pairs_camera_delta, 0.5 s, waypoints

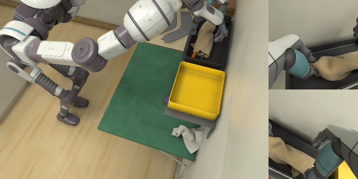R 314 -246 983, 5 47 88, 95 25 -19, 79, tips 21 8 153, 30 108 155, 6 108 155. L 395 -344 1139, -13 90 42, -92 -27 29, 0, tips 19 -49 153, 30 -63 155, 5 -62 155. Base. Camera 1918, -1 -56 -83

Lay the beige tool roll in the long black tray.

R: position x=+0 y=+0 z=+1 rotation rx=+0.0 ry=-0.1 rz=+0.0 grip=+1 thumb thumb_x=+0 thumb_y=+0 thumb_z=+0 index index_x=+0 index_y=+0 index_z=+0 middle middle_x=+0 middle_y=+0 middle_z=+0 | L: position x=+3 y=-3 z=+2 thumb thumb_x=+6 thumb_y=-25 thumb_z=-10 index index_x=-2 index_y=+16 index_z=-7 middle middle_x=+1 middle_y=+10 middle_z=-6 | base forward=+0 left=+0 turn_left=+0.0
